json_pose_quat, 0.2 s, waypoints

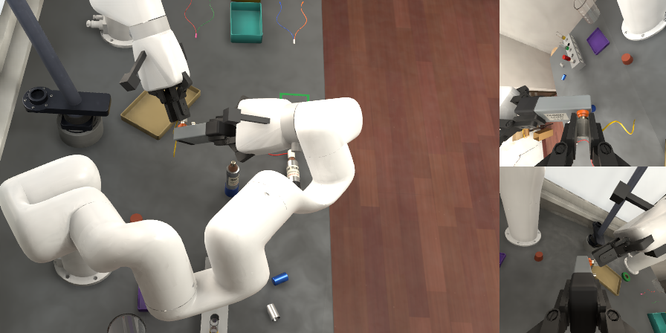R 326 -162 1034, -82 25 -51, 0 90 44, 27. L 231 -102 1023, 36 -61 -71, -72 31 -63, 15. Camera 339 -1096 2207, 3 59 -81, 100 3 6
{"right": {"position": [0.326, -0.162, 1.034], "rotation": [0.452, 0.105, -0.863, -0.199], "gripper": 0.027}, "left": {"position": [0.231, -0.102, 1.023], "rotation": [0.008, -0.446, 0.808, -0.384], "gripper": 0.015}}

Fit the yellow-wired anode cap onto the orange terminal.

{"right": {"position": [0.325, -0.158, 1.037], "rotation": [0.455, 0.101, -0.859, -0.212], "gripper": 0.000}, "left": {"position": [0.228, -0.109, 1.018], "rotation": [0.054, -0.386, 0.817, -0.425], "gripper": 0.000}}
